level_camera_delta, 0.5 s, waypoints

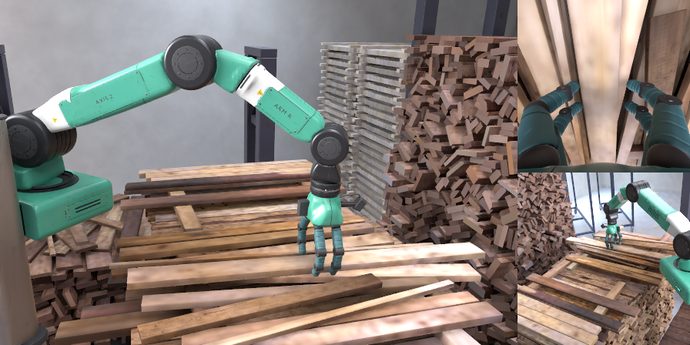R 131 460 846, -4 100 2, 23 3 -97, 68, tips 18 -43 147, 18 42 147, -18 41 147, -18 -42 146. Camera 542, 0 31 95, 100 -2 0

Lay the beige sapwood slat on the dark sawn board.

R500508500500500500473t500510499i500488499m500488499r500512499
